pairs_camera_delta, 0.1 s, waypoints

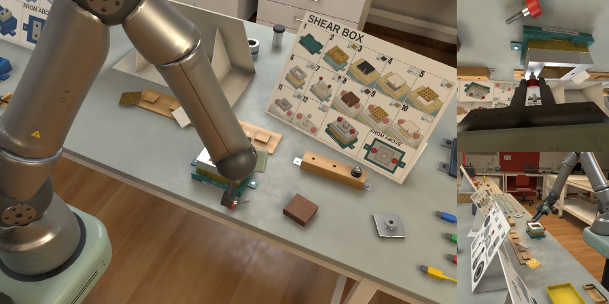R 35 10 972, 10 -1 99, -98 -16 10, 23. Base. Camera 802, 5 -69 -73

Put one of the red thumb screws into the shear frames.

position x=+0 y=+2 z=+1 rotation rx=-0.3 ry=+0.0 rz=+0.1 grip=-22 | base forward=+0 left=-1 turn_left=+0.0
